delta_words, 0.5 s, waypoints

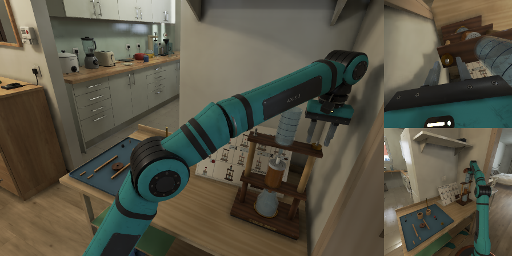R 411 305 566, 1 100 0, -90 1 43, 38. Base. Camera 676, 2 44 90, 100 -4 0

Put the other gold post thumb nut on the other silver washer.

R left 5 up 55 away 64 tipaway 2 ccw 7 tipright 6 B500500500
